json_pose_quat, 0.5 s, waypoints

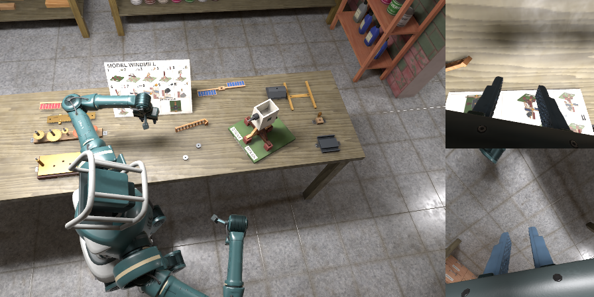R 404 -236 168, -1 0 -100, 65 76 -1, 28. L 307 444 154, 4 17 -98, -82 56 6, 50. Base. Camera 159 -419 1472, 27 38 -88, 88 -46 7
{"right": {"position": [0.404, -0.236, 0.168], "rotation": [0.002, -0.345, -0.939, 0.002], "gripper": 0.028}, "left": {"position": [0.307, 0.444, 0.154], "rotation": [0.060, -0.463, 0.882, 0.067], "gripper": 0.050}, "base": [0.000, 0.000, 0.000]}

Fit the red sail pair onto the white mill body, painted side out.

{"left": {"position": [0.202, 0.594, 0.122], "rotation": [0.083, -0.698, 0.703, 0.106]}}
